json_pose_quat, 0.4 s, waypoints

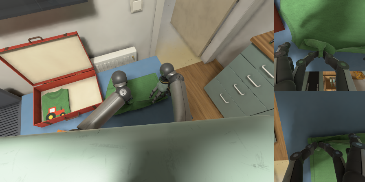R 444 -214 55, -22 -6 -97, -28 96 0, 1, tips 0 -14 146, 23 84 142, 0 4 147, -23 84 142. L 402 50 93, -15 -2 -99, 17 -99 -1, 1, tips 0 14 146, 23 -84 142, 0 -5 148, -23 -88 141. Base. Head -5 64. Camera 116 -6 830, 44 -4 -90, -8 -100 0
{"right": {"position": [0.444, -0.214, 0.055], "rotation": [0.114, 0.140, -0.983, 0.014], "gripper": 0.001, "thumb": [0.000, -0.014, 0.146], "index": [0.023, 0.084, 0.142], "middle": [0.000, 0.004, 0.147], "ring": [-0.023, 0.084, 0.142]}, "left": {"position": [0.402, 0.050, 0.093], "rotation": [0.002, 0.994, 0.084, -0.075], "gripper": 0.001, "thumb": [0.000, 0.014, 0.146], "index": [0.023, -0.084, 0.142], "middle": [0.000, -0.005, 0.148], "ring": [-0.023, -0.088, 0.141]}, "base": [0.000, 0.000, 0.000], "head": [-0.083, 1.115]}

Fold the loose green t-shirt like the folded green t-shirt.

{"right": {"position": [0.458, -0.209, 0.047], "rotation": [0.185, 0.138, -0.973, 0.023], "gripper": 0.000, "thumb": [0.000, -0.006, 0.143], "middle": [0.000, -0.007, 0.143]}, "left": {"position": [0.423, 0.058, 0.073], "rotation": [0.002, 0.990, 0.045, -0.136], "gripper": 0.000, "thumb": [0.000, 0.006, 0.142], "middle": [0.000, 0.007, 0.142], "ring": [-0.023, -0.092, 0.138]}}
